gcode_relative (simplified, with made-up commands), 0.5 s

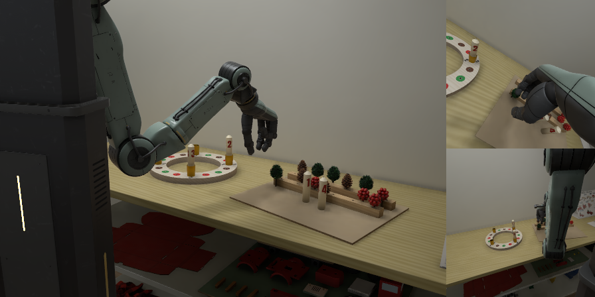R 476 -310 154, 3 -1 -100, 89 -46 3, 32, tips 19 31 149, 31 81 150, 8 82 150, -13 48 79. Base. Camera -813 -559 506, 93 26 -26, 27 -96 1

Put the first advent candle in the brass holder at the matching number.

G91 G1 X-23.8 Y-110.1 Z-6.9 A0.3 B-0.4 C6.0 S32.2
